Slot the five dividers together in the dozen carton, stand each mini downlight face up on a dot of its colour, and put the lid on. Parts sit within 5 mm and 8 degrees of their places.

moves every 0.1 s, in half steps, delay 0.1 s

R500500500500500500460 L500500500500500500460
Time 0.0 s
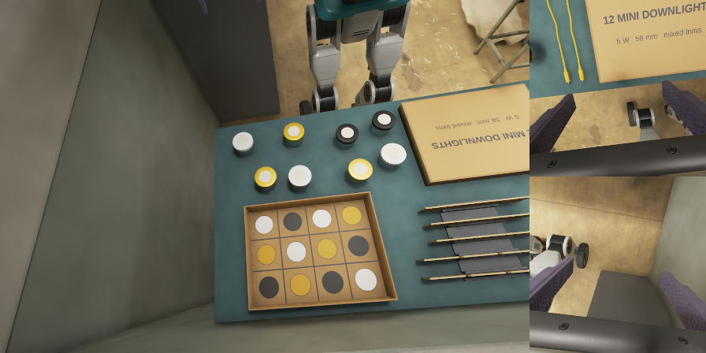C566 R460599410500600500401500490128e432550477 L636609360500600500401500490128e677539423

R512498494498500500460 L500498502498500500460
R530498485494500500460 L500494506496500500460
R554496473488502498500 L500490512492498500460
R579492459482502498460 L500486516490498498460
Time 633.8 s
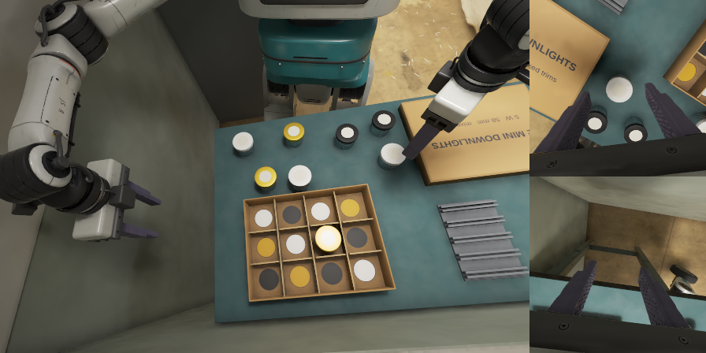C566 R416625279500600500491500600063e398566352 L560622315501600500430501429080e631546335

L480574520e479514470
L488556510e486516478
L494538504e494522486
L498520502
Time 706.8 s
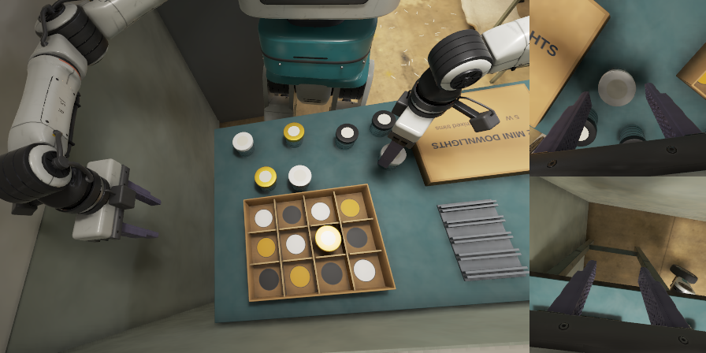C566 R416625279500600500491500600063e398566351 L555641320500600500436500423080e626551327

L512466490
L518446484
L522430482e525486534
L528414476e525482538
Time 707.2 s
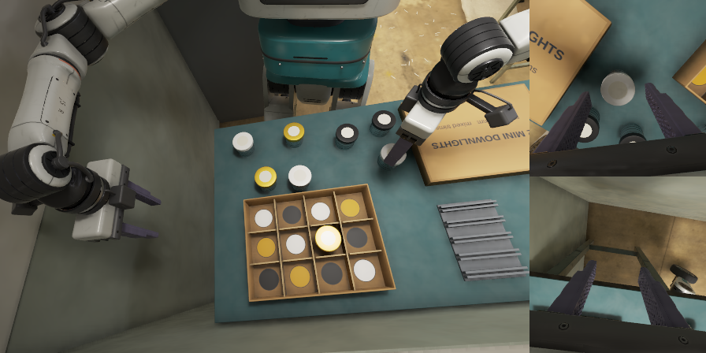C566 R416625279500600500491500600063e398566352 L557634318500600500436500423080e630551331

L532406473e521484536
L530412475e516488528
L526424480e508488518
L520444486
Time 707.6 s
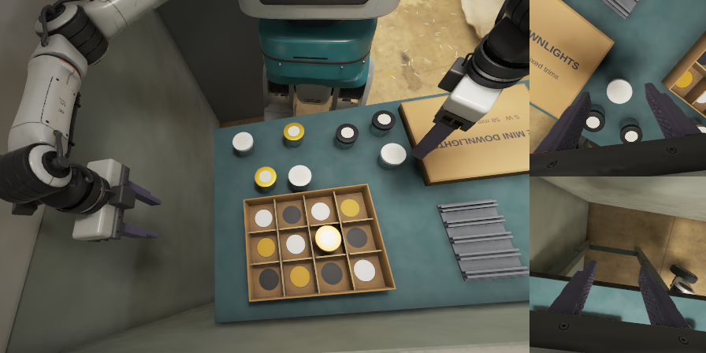C566 R416625279500600500491500600063e398566352 L563615313499600500436499423080e634548339

L512464490
L506484494
hold
L500500500
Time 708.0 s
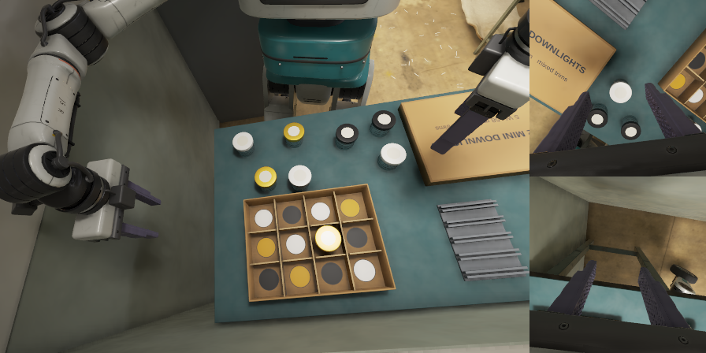C566 R416625279500600500491500600063e398566352 L566606310500600500436500423080e635546340

hold
L498502500
L494514504
L486532512
L478554518
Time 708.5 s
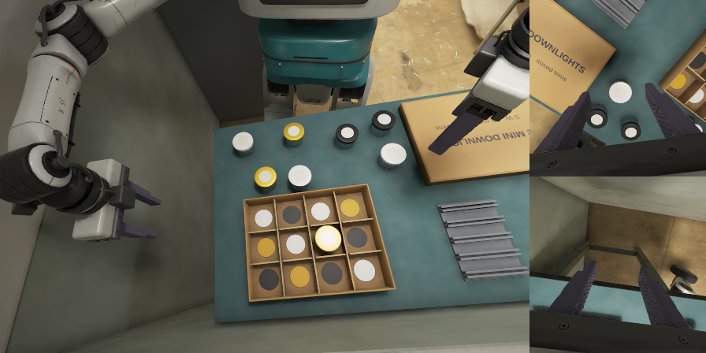C566 R416625279500600500491500600063e398566352 L565608311500600500436500423080e635546340

L470570525
L466584529e482504472
L467592531e475504466
L472586524e473510464
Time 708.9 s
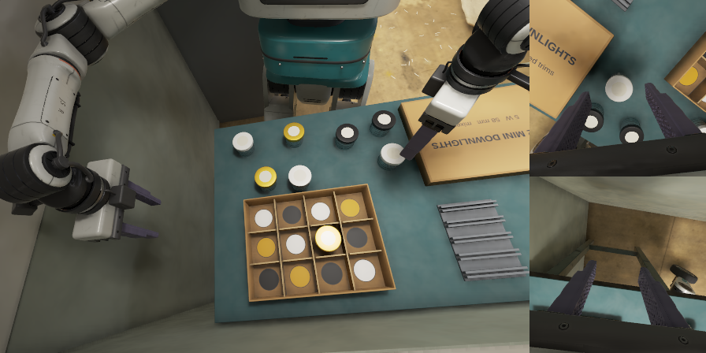C566 R416625279500600500491500600063e398566351 L559624316501600500436500423080e632547335

L478574518e479514468
L486556510
L494538504
L498520500
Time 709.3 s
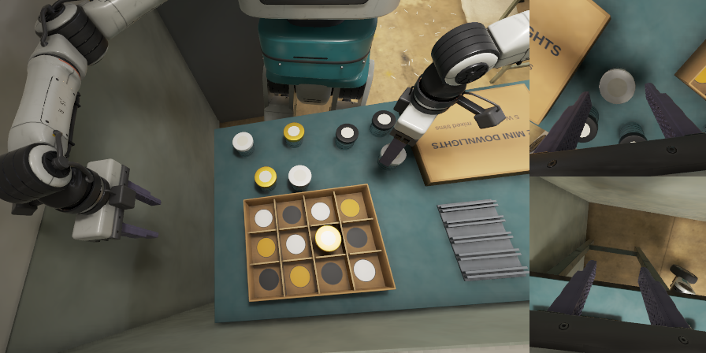C566 R416625279500600500491500600063e398566351 L555639320500600500436500423080e626550328

L500506500
hold
hold
hold
L506484496
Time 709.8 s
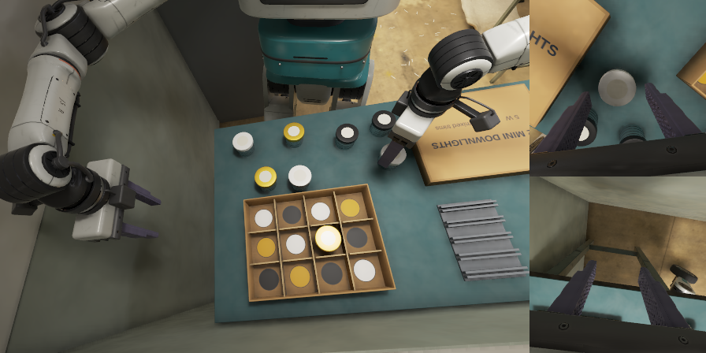C566 R416625279500600500491500600063e398566352 L555641320500600500436500423080e626551327

L512466492
L518446486
L522430480
L528416476
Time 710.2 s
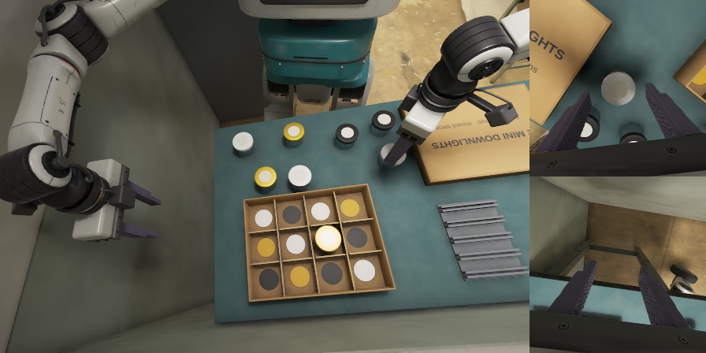C566 R416625279500600500491500600063e398566352 L557634318500600500436500423080e629550331

L532406473e521484536
L530412475e517482530
L526424480e508486520
L520446484
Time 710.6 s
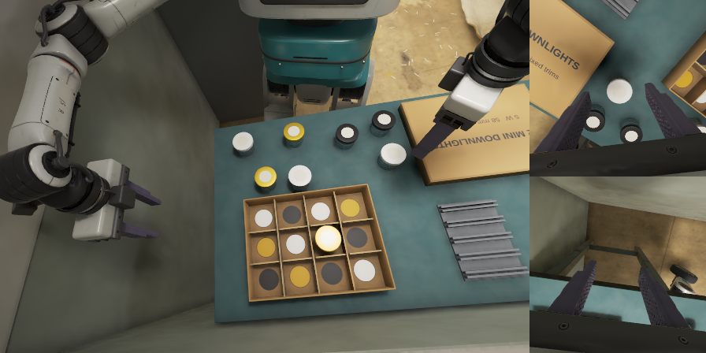C566 R416625279500600500491500600063e398566352 L563614313499600500436499423080e634547339

L512464490
L506482496
hold
hold
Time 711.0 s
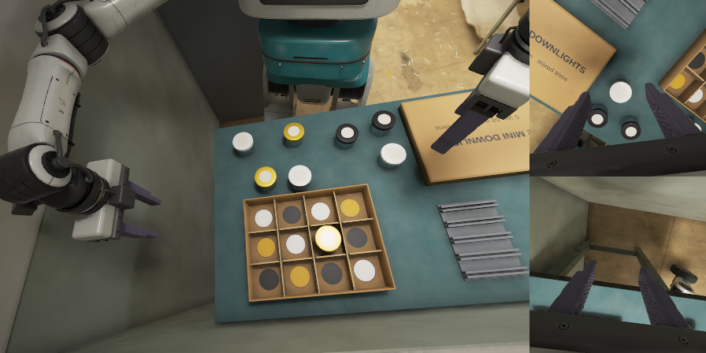C566 R416625279500600500491500600063e398566352 L566606310500600500436500423080e635546341

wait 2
L492516504
L486532510
L478552518
L470570525
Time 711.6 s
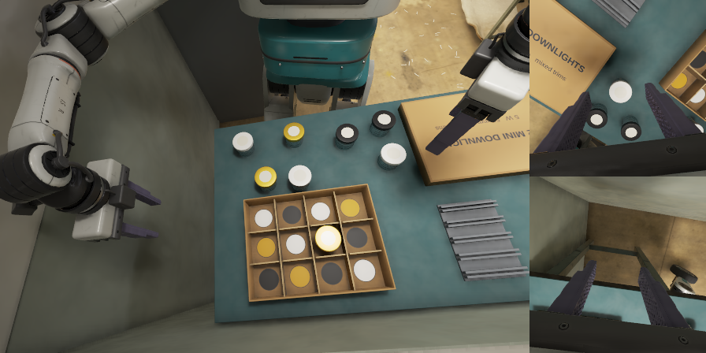C566 R416625279500600500491500600063e398566351 L565609311500600500436500423080e634546339

L466586527e484504472
L466592529e473504464
L470586525e471508462
L478574518
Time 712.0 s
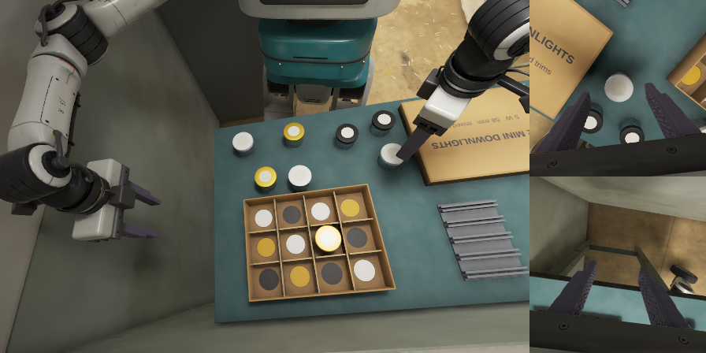C566 R416625279500600500491500600063e398566351 L558627317501600500436500423080e630547333

L488556510
L494538504
L498520502
hold
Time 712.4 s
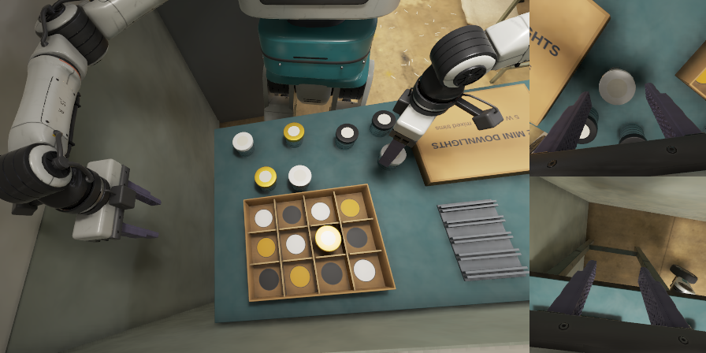C566 R416625279500600500491500600063e398566351 L555640320500600500436500423080e626550327

hold
hold
L506484494
L512466490
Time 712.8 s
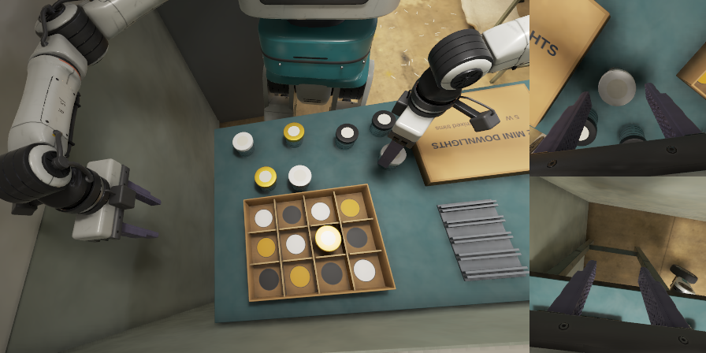C566 R416625279500600500491500600063e398566351 L555640320500600500436500423080e626551327

L518446486
L524430482
L528414476e525484538
L532406473e521482536
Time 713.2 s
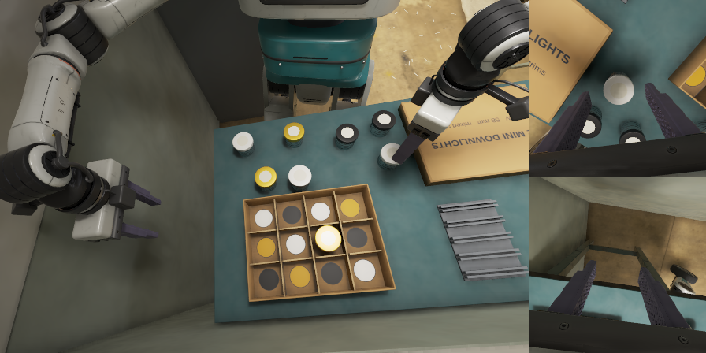C566 R416625279500600500491500600063e398566352 L559627316500600500436500423080e631549333

L530412475e514486528
L526426480e508490518
L518446484e502488510
L512464490
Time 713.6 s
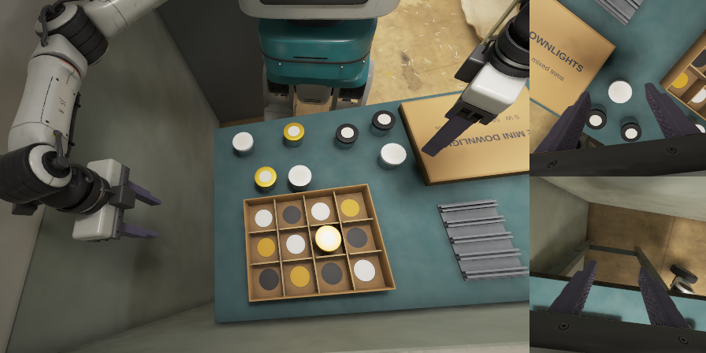C566 R416625279500600500491500600063e398566352 L565609311499600500436499423080e635547340

L506482494
hold
L500500500
hold
L498502502
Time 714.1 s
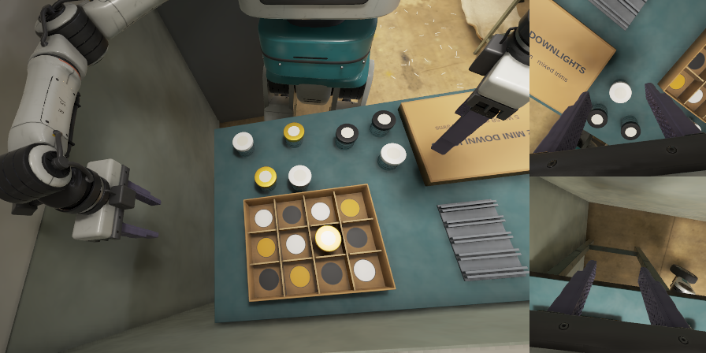C566 R416625279500600500491500600063e398566352 L566606310500600500436500423080e635545341

L494516506
L488532510
L478552516500498500500
L470570525
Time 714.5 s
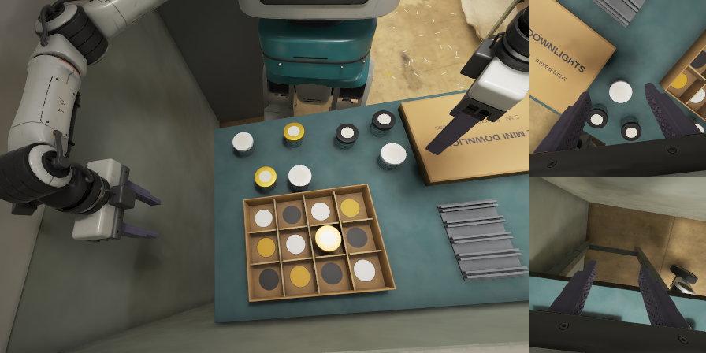C566 R416625279500600500491500600063e398566352 L565609311500600500436500423080e634546340

L466586529
L465592531e475506464
L470586525e473506464
L480574518e477512468
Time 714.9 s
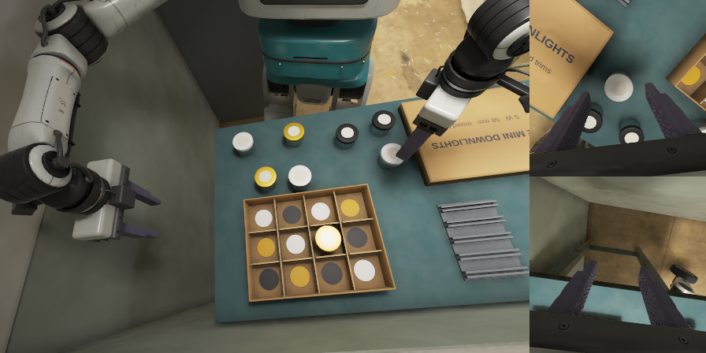C566 R416625279500600500491500600063e398566351 L558627317501600500437500423080e630547333

L488556510
L494538504
L498520500
hold
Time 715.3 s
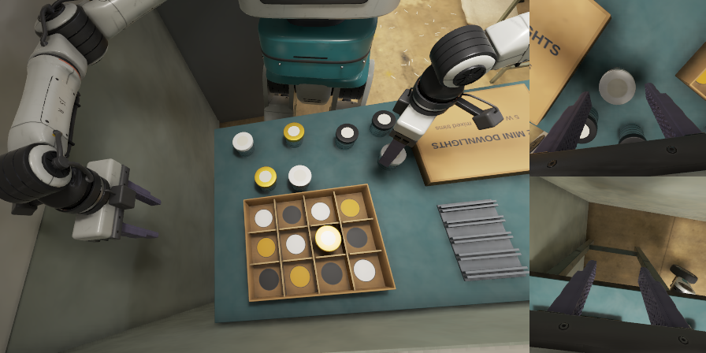C566 R416625279500600500491500600063e398566351 L555640320500600500437500423080e626550327

hold
hold
L506484496
L512466492
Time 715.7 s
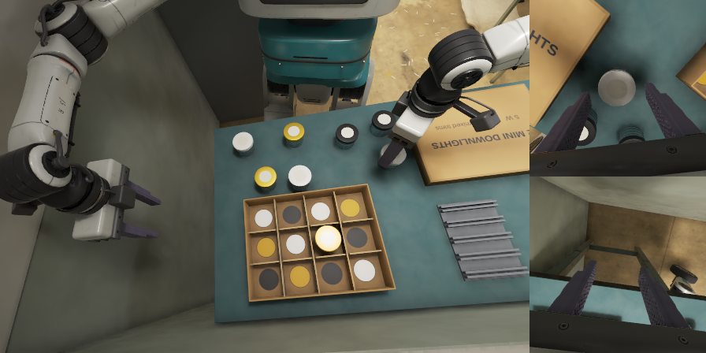C566 R416625279500600500491500600063e398566352 L555640320500600500437500423080e626550327

L518446486
L524430482
L528414476
L532406473e521484536
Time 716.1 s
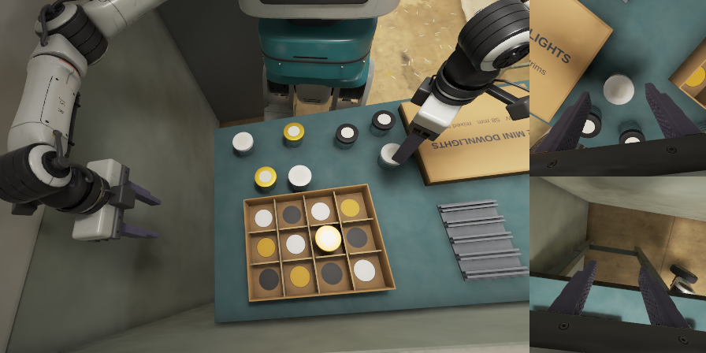C566 R416625279500600500491500600063e398566352 L559627316500600500437500423080e631549333

L530412475e515482530
L524426480
L518446484
L514464490
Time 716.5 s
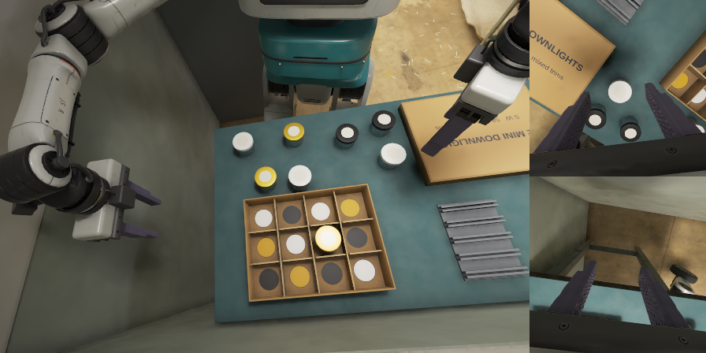C566 R416625279500600500491500600063e398566352 L565609311499600500437499423080e635546340

L508482496
L502494498
hold
hold
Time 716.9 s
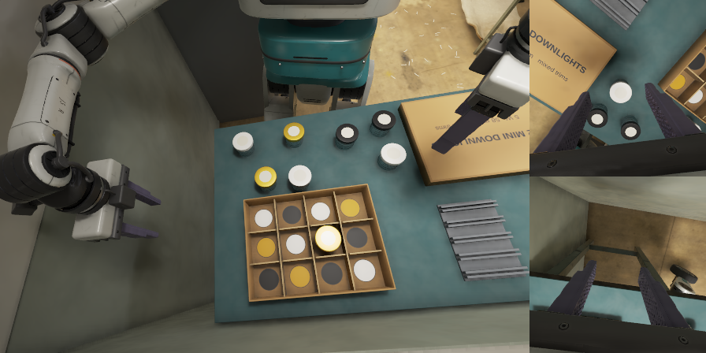C566 R416625279500600500491500600063e398566352 L566606310500600500437500423080e635546341

L494516504
L486534510
L478554518
L470570525
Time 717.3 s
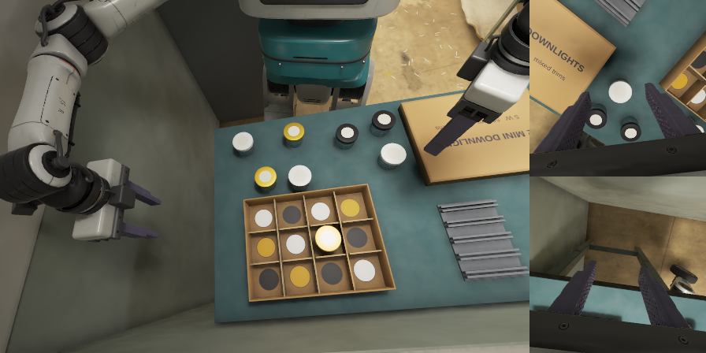C566 R416625279500600500491500600063e398566351 L564611312500600500437500423080e634546340

L466584529e482502472
L464592529e475502464
L470586525e473508462
L478574518e479512468
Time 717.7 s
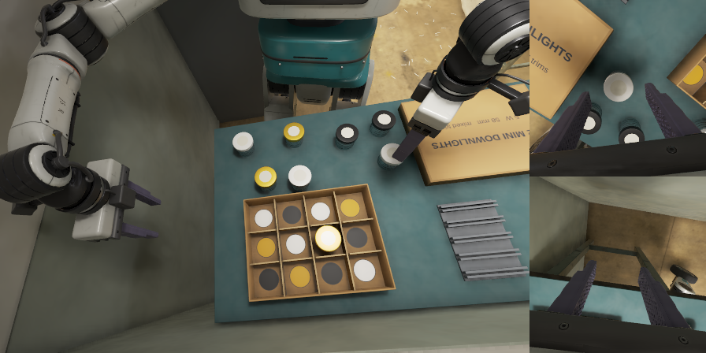C566 R416625279500600500491500600063e398566351 L557629318501600500437500423080e630547333

L488556510e486516478
L494538504e494522486
L498520500
L500506500
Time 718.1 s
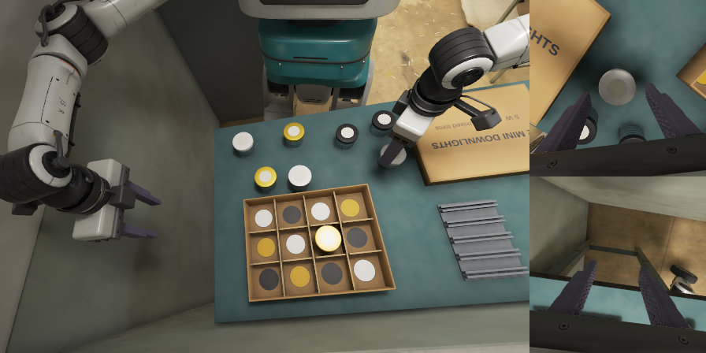C566 R416625279500600500491500600063e398566351 L555641320500600500437500423080e626550327

hold
hold
L504484496
L510466490
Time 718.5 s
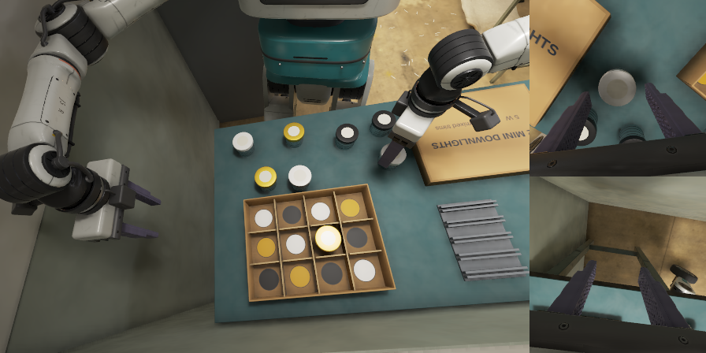C566 R416625279500600500491500600063e398566352 L555641320500600500437500423080e626551327

L518446484
L524430480
L530414477
L532406475
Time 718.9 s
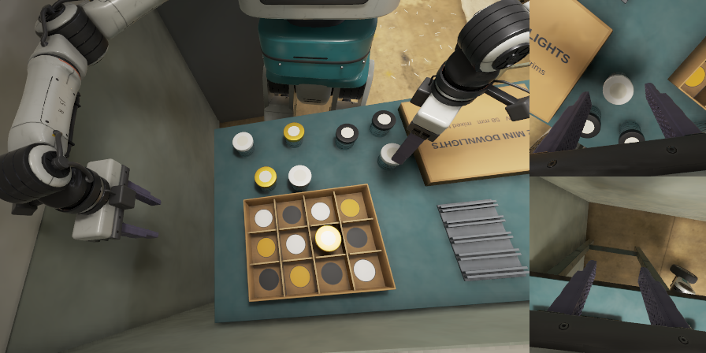C566 R416625279500600500491500600063e398566352 L559627316500600500437500423080e631550333

L530412475e514484528
L526426480e506480520
L518446484e502488510
L512464488
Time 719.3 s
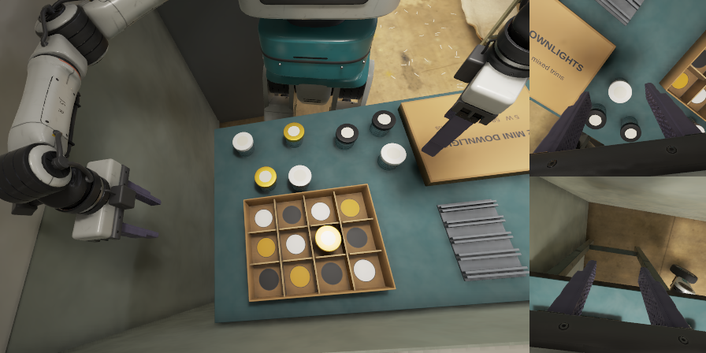C566 R416625279500600500491500600063e398566352 L565609311499600500437499423080e635547340

L506482494
L502494498
hold
hold
L494516506
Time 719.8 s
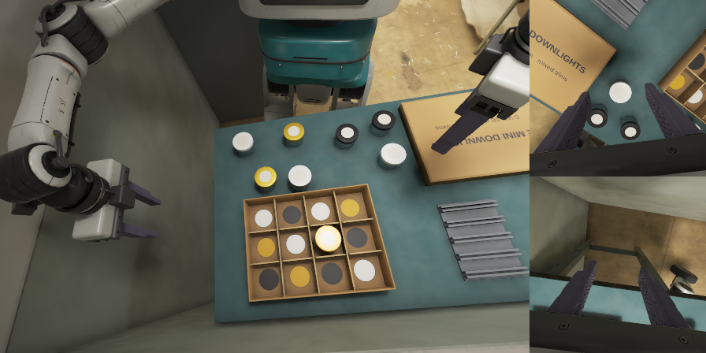C566 R416625279500600500491500600063e398566351 L566606310500600500437500423080e635546340

L486534512
L478554518500502500500
L470570525
L466584529e482502472
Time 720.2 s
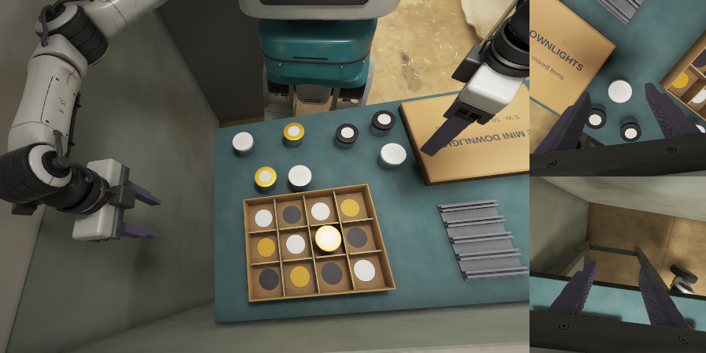C566 R416625279500600500491500600063e398566351 L564613313500600500436500423080e634547338

L466592529
L470586525
L478574518
L488556510
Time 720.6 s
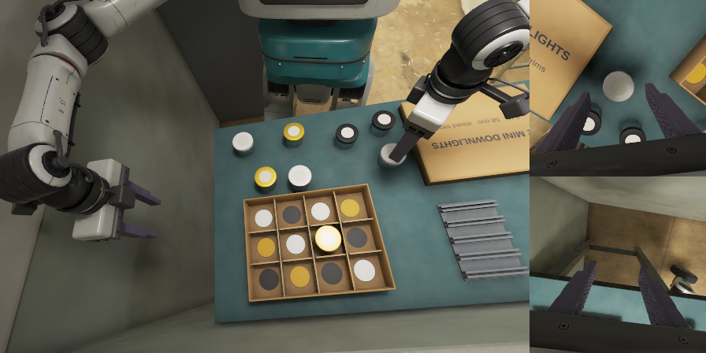C566 R416625279500600500491500600063e398566351 L557632318501600500436501423080e629549331

L494538504
L498520500
L500506500
hold
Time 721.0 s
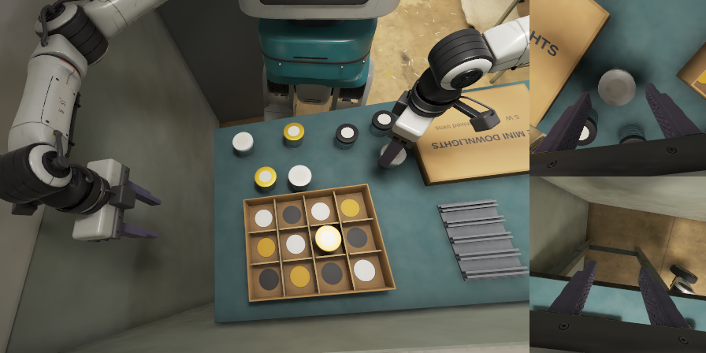C566 R416625279500600500491500600063e398566351 L555641320500600500436500423080e626552327

hold
L506484496
L512466490
L518446484e518484528
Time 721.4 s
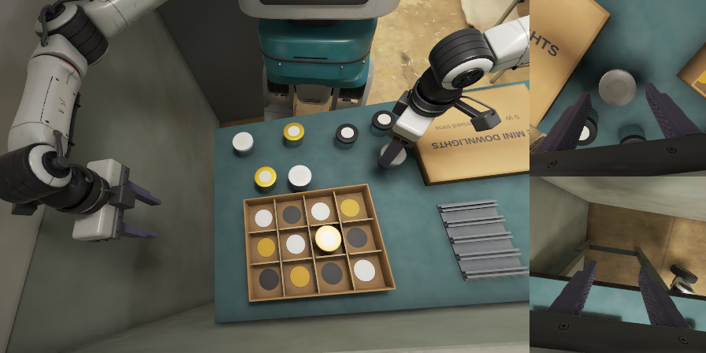C566 R416625279500600500491500600063e398566352 L555640320500600500436500423080e627551328

L522430482e523480534
L528414476
L532406473
L530412475
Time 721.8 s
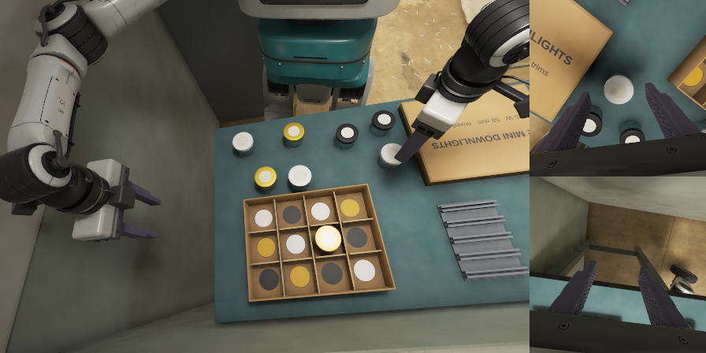C566 R416625279500600500491500600063e398566352 L560625315500600500436500423080e632548335

L526426480
L520444486
L512464490
L506482494
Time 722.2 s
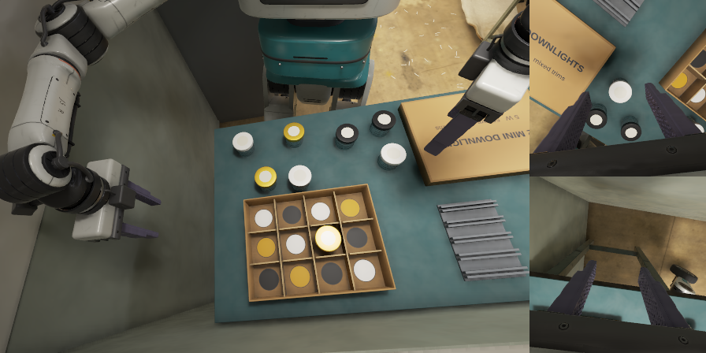C566 R416625279500600500491500600063e398566352 L566608311499600500436500423080e635547340

hold
hold
hold
L494516506e498494500
